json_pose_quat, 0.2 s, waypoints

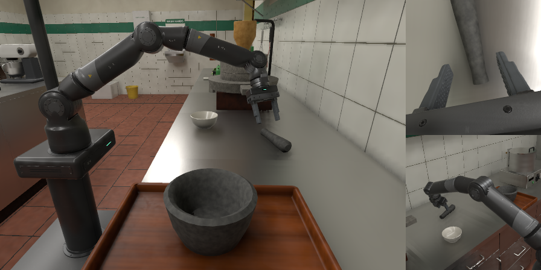R 836 4 941, 21 -45 -87, -95 -30 -7, 64. Camera 649 -848 1219, -6 92 -37, 100 6 -2
{"arm": {"position": [0.836, 0.004, 0.941], "rotation": [0.121, 0.774, -0.580, 0.225], "gripper": 0.064}}

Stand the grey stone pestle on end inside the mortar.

{"arm": {"position": [0.853, -0.035, 0.885], "rotation": [0.142, 0.779, -0.578, 0.197]}}
